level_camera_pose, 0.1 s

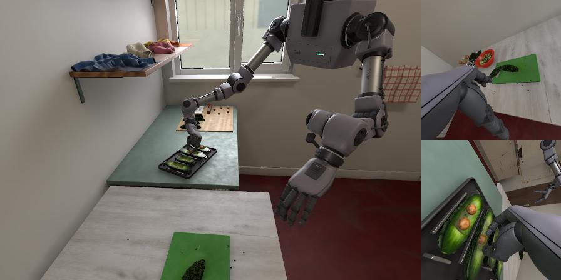R -128 628 1064, -38 81 -44, 75 0 -66, 11, tips 15 28 124, 22 65 126, 5 44 72, -11 40 64, -27 38 58. L 220 435 432, 0 100 0, 86 0 51, 96, tips 15 12 123, 26 -105 124, 5 -106 125, -16 -106 122, -40 -102 103. Base. Camera 674, -1 47 88, 100 3 0
R468657516462581456575500434011t500500500i500500500m500500500r500500500l500500500 L555609358500600500586500551096t500500500i500500500m500500500r500500500l500500500 B500500500

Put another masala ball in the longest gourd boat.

R468655516462581456575500434018t500494500i501506500m500500501r500500501l500500501
